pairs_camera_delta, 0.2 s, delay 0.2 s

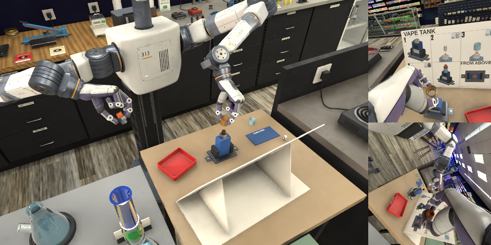R -195 -18 766, 46 82 34, 77 -56 30, 23, tips 16 28 124, 23 66 125, 6 66 125, -10 43 56, -22 42 51. L 145 -12 886, -24 92 29, -79 -36 49, 13, tips 15 -27 124, 16 -66 125, 6 -44 63, -10 -41 57, -22 -41 51. Base. Camera 743, -4 -77 -64

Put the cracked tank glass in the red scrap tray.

R: position x=-1 y=+1 z=-1 rotation rx=+0.1 ry=+0.0 rz=-0.1 grip=-15 thumb thumb_x=+0 thumb_y=+10 thumb_z=-3 index index_x=-1 index_y=-5 index_z=-1 middle middle_x=+0 middle_y=-6 middle_z=-2 ring ring_x=+0 ring_y=+0 ring_z=+0 little little_x=+0 little_y=+0 little_z=+0 | L: position x=-1 y=+1 z=+0 rotation rx=+0.1 ry=+0.1 rz=-0.1 grip=-13 thumb thumb_x=+1 thumb_y=-10 thumb_z=-3 index index_x=+1 index_y=+11 index_z=-3 middle middle_x=+0 middle_y=+0 middle_z=+0 ring ring_x=+0 ring_y=-2 ring_z=-1 little little_x=+0 little_y=-1 little_z=-1 | base forward=-9 left=-67 turn_left=-1.4
